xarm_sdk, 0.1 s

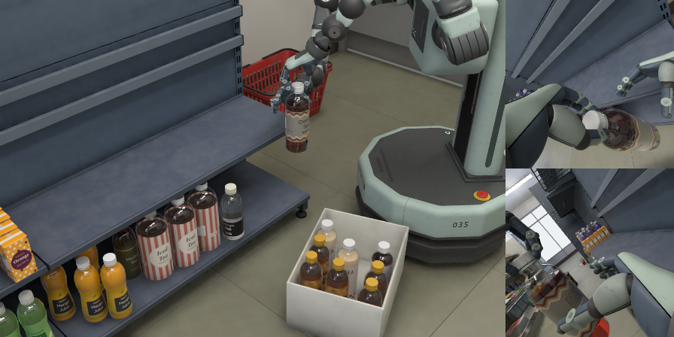R 496 84 531, -10 99 -3, 99 10 0, 81, tips 13 -10 103, 18 89 104, 3 90 105, -11 90 102. L 488 146 616, 0 0 -100, -98 19 0, 26, tips 13 -17 105, 18 -55 105, 3 -57 106, -11 -49 102. Camera 599 1616 1350, 1 -83 -56, -100 1 -3
right.set_servo_cartesian([496.1, 84.0, 530.8, -178.1, -88.1, 93.8])
right.set_gripper_position(850)
right.move_thumb(12.5, -10.3, 103.3)
right.move_index(17.7, 89.0, 104.3)
right.move_middle(3.3, 89.6, 105.3)
right.move_ring(-10.5, 89.9, 102.2)
left.set_servo_cartesian([487.9, 146.5, 616.3, -179.9, 0.2, -100.7])
left.set_gripper_position(278)
left.move_thumb(13.3, -17.2, 104.6)
left.move_index(17.9, -54.9, 105.0)
left.move_middle(3.3, -57.4, 105.6)
left.move_ring(-10.7, -49.1, 102.1)

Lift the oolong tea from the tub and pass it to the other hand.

right.set_servo_cartesian([494.5, 86.6, 528.3, -78.3, -89.7, -5.8])
left.set_servo_cartesian([491.8, 144.5, 623.9, -179.9, 0.3, -98.6])
left.set_gripper_position(122)
left.move_thumb(14.7, -43.4, 96.4)
left.move_index(17.1, -41.1, 100.1)
left.move_middle(3.9, -46.6, 101.4)
left.move_ring(-10.4, -46.9, 101.4)
